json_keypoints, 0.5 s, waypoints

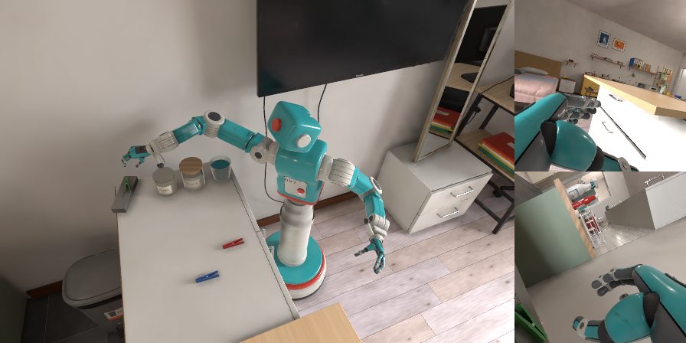R 357 -535 144, 22 -51 -83, 61 -59 53, 31, tips 10 10 82, 16 51 83, 4 51 83, -7 27 43, -14 25 39. L 308 310 7, 85 -48 -23, -53 -79 -31, 63, tips 10 8 81, 14 -69 82, 3 -70 83, -8 -70 80, -19 -69 68. Camera 906 210 899, -65 -30 -70, -41 91 -1
{"right": {"points": [330.4, -473.2, 243.8, 341.4, -519.7, 130.8, 372.4, -549.8, 157.7], "thumb": [9.8, 10.4, 82.0], "index": [15.6, 51.3, 83.1], "middle": [3.8, 51.1, 82.9], "ring": [-6.7, 27.2, 42.6], "little": [-14.1, 25.2, 38.8]}, "left": {"points": [205.8, 367.6, 34.0, 285.5, 277.1, -6.1, 329.6, 343.1, 19.4], "thumb": [9.9, 7.6, 81.3], "index": [13.9, -69.4, 82.1], "middle": [2.6, -69.7, 82.7], "ring": [-8.3, -70.2, 80.2], "little": [-18.6, -68.6, 67.6]}}

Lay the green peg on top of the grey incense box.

{"right": {"points": [311.8, -450.8, 265.1, 330.9, -507.0, 157.8, 359.7, -534.5, 189.3], "thumb": [9.7, 9.8, 81.9], "index": [15.6, 51.8, 82.9], "middle": [3.8, 51.3, 83.0], "ring": [-6.7, 27.2, 42.8], "little": [-14.0, 25.2, 38.9]}, "left": {"points": [206.0, 367.8, 33.6, 285.7, 277.3, -6.3, 329.9, 343.3, 19.2]}}
